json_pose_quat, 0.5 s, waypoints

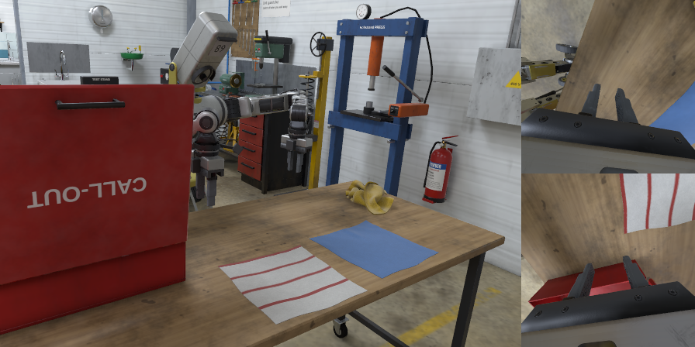R 436 -313 181, 0 0 -100, 94 -34 0, 52. L 375 231 144, 0 0 -100, 100 -3 0, 28. Base. Camera 1181 -1091 573, -56 78 -28, 80 60 5
{"right": {"position": [0.436, -0.313, 0.181], "rotation": [0.001, 0.818, 0.575, -0.003], "gripper": 0.052}, "left": {"position": [0.375, 0.231, 0.144], "rotation": [0.000, -0.719, -0.695, 0.000], "gripper": 0.028}, "base": [0.000, 0.000, 0.000]}

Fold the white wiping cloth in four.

{"right": {"position": [0.464, -0.267, 0.181], "rotation": [0.000, 0.792, 0.611, -0.001], "gripper": 0.053}, "left": {"position": [0.376, 0.230, 0.144], "rotation": [0.000, -0.721, -0.692, 0.000]}, "base": [0.000, 0.000, -0.092]}
